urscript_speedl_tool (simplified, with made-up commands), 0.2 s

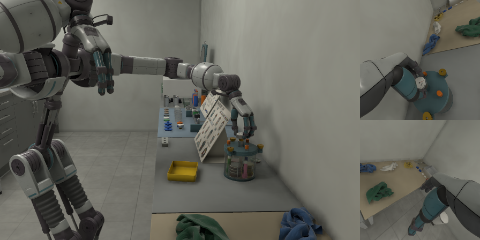R -230 119 902, 0 100 1, 51 1 -86, 119, tips 21 -14 152, 30 130 154, 6 130 155. L 291 406 1412, 1 100 0, -57 1 82, 40, tips 24 -28 153, 34 -89 155, 8 -89 155. Base. Camera 1417, 0 24 97, 100 -1 0

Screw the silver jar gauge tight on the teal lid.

right: speedl(in_tool([0.000, 0.000, 0.000, 0.00, 0.00, 0.00]), a=5)
right: rq_move(0)
right: set_thumb([0.000, 0.000, 0.000])
right: set_index([0.000, 0.000, 0.000])
right: set_middle([0.000, 0.000, 0.000])
left: speedl(in_tool([0.000, 0.000, 0.000, 0.00, 0.00, 0.00]), a=5)
left: rq_move(162)
left: set_thumb([0.029, 0.120, 0.031])
left: set_index([0.009, -0.075, 0.016])
left: set_middle([-0.001, -0.064, 0.021])
set_base([0.000, 0.000, 0.00])
